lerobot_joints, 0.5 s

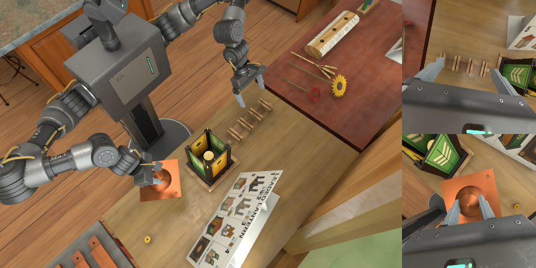R joints 129 46 -117 129 -57 13 -54, 461 -228 209, 19 27 -94, 75 -66 -4, 41. L joints 132 38 -118 124 -69 1 -11, 529 261 245, 44 0 -90, -6 -100 -3, 110. Torso joints 668. Base. Camera 854 -311 1142, -36 30 -88, 75 66 -8
{"right_j1.pos": 128.8, "right_j2.pos": 46.0, "right_j3.pos": -117.4, "right_j4.pos": 128.9, "right_j5.pos": -57.1, "right_j6.pos": 12.6, "right_j7.pos": -53.8, "right_grip.pos": 37, "left_j1.pos": 131.8, "left_j2.pos": 37.9, "left_j3.pos": -117.5, "left_j4.pos": 124.1, "left_j5.pos": -68.6, "left_j6.pos": 0.8, "left_j7.pos": -10.8, "left_grip.pos": 100, "t1.pos": 667.6, "forward.pos": 0.0, "left.pos": 0.0, "turn_left.pos": 0.0}

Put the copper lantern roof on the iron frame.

{"right_j1.pos": 137.1, "right_j2.pos": 24.1, "right_j3.pos": -110.6, "right_j4.pos": 124.7, "right_j5.pos": -63.7, "right_j6.pos": 14.2, "right_j7.pos": -3.9, "right_grip.pos": 1, "left_j1.pos": 131.8, "left_j2.pos": 38.0, "left_j3.pos": -117.5, "left_j4.pos": 124.1, "left_j5.pos": -68.6, "left_j6.pos": 0.8, "left_j7.pos": -10.8, "left_grip.pos": 100, "t1.pos": 667.7, "forward.pos": -0.1, "left.pos": 0.0, "turn_left.pos": 0.0}
